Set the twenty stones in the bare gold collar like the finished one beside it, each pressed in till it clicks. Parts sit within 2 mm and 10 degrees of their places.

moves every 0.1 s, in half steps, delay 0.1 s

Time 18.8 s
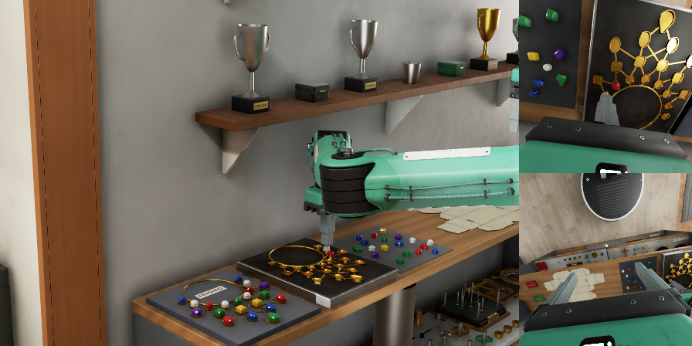C515 R642588670500600500428500431110e714547726 L535655662500600501428500431000e535591569

L502504499
L502508499
L502512499
L502512499
L502518499
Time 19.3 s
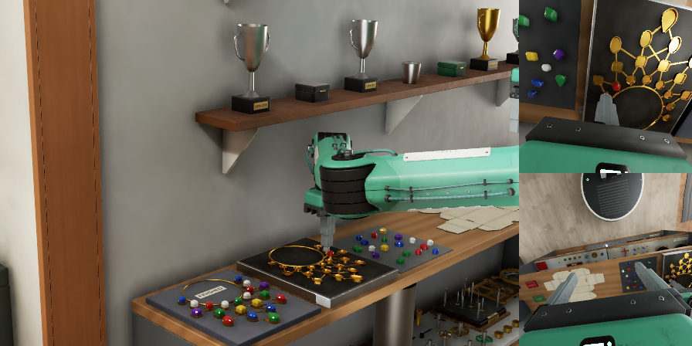C515 R642588670500600500428500431110e714547726 L535656662500600501428500431000e535592569

L500520497
L500520497
hold
hold
L500510497
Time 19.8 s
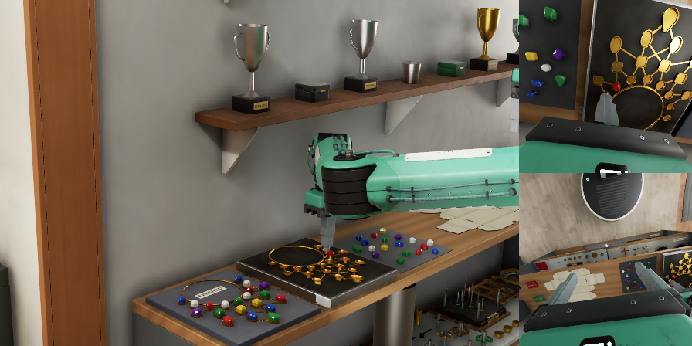C515 R642588670499600500428500431110e714548726 L535656662499600501428500431000e535592569

L502500496
L502490496
L506484498500500500523e500490503
L528482497500504500500e500488503
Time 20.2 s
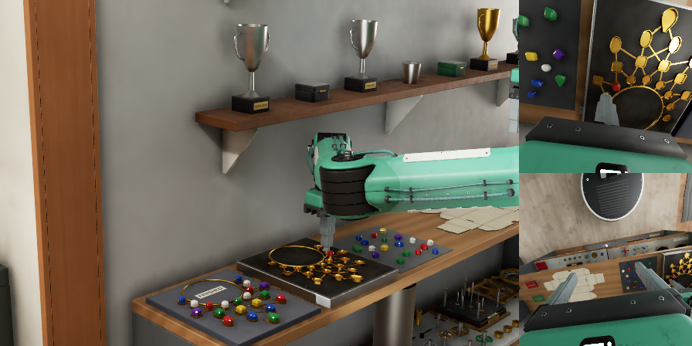C515 R642588670500600500428500431110e714548726 L535656662500600500428500431000e535592569

L554486495500510500500e501496504
L575492497500512500500e502502506
L588496497500512500500e504504512
L592498496500512500500e505504516
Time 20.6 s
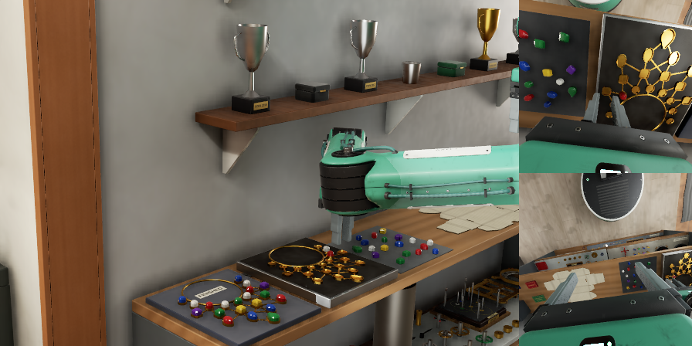C515 R642588670500600500428500431110e714547726 L546653662500600500424500435023e535590569

L594500495500512500500
L591504495500512500500
L579508496500512500500
L562510496500510500500
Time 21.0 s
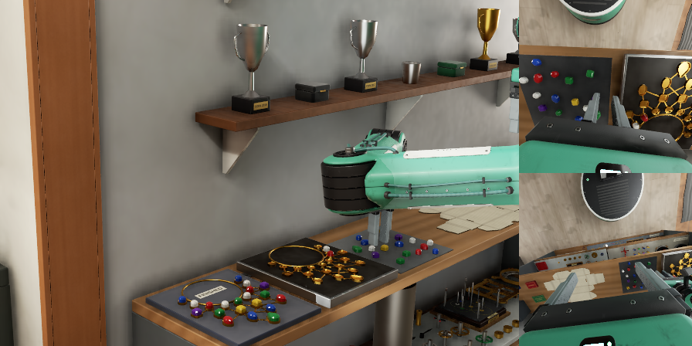C515 R642588670500600500428500431110e714548726 L566653661499600501418500442023e536592572

L545508497499510498500
L525502496
L510500497
L504498499
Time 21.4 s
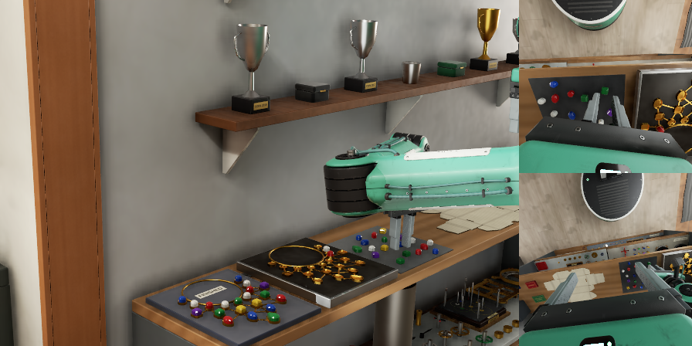C515 R642588670500600500428500431110e714548726 L576655660500600500415500448023e537594576

hold
hold
hold
L500516497
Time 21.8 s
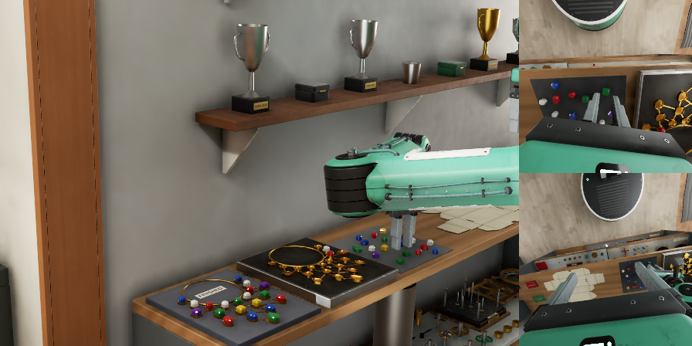C515 R642588670500600500428500431110e714548726 L577655661500600500415500448023e538594576

L500532497
L500534497
L502524499
L502516499
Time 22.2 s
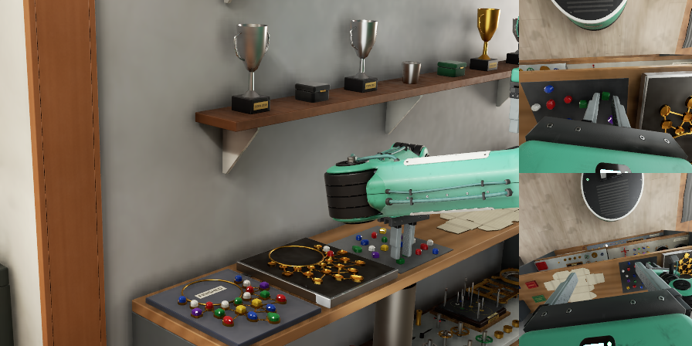C515 R642588670500600500428500431110e714548726 L577661660500600500415500448023e538597576

hold
L500502497
L500500497501500502477
hold
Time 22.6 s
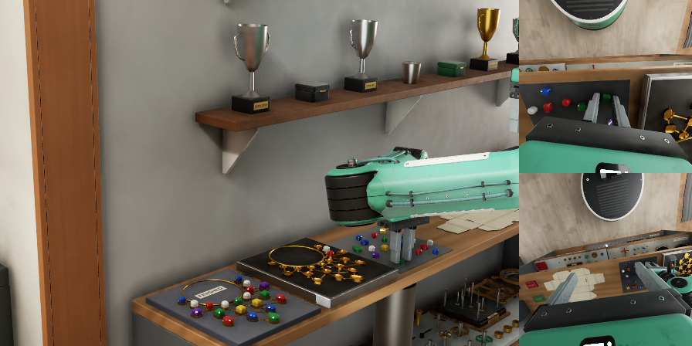C515 R642588670500600500428500431110e714548726 L577663660500600500415500448022e538598576

hold
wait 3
L499482498e497488500
L492466496e494478495
L476454491500494500500e490476483
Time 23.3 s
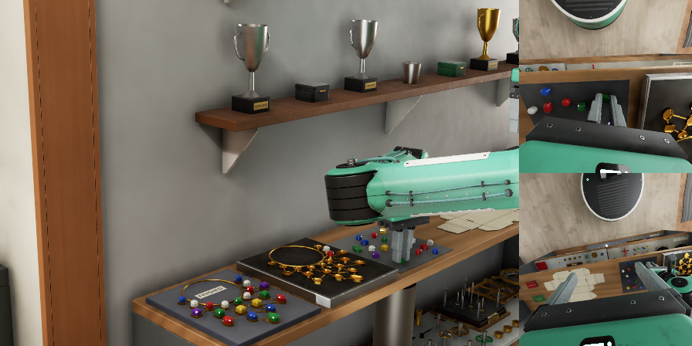C515 R642588670500600500428500431110e714548726 L576662660500600500415500448014e538597576

L457452482499486498500e487476472
L431464474500484500500e485480459
L412480468500486500500e485486449
L408494466500486500500e487494450
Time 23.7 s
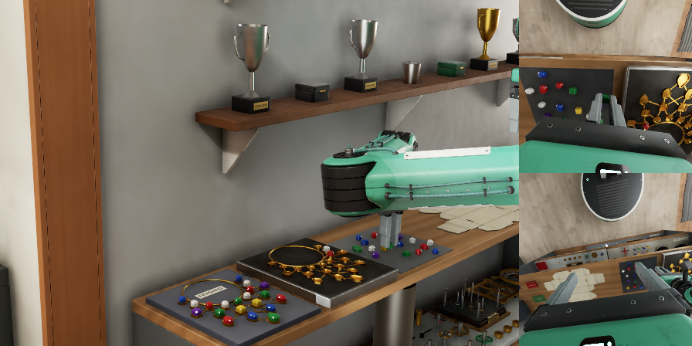C515 R642588670500600500428499431110e714548726 L567653657500600500419500441014e535591569

L416502470500484500500e492500459
L433506477500486500500e495500469
L452504483501488502500
L473502490
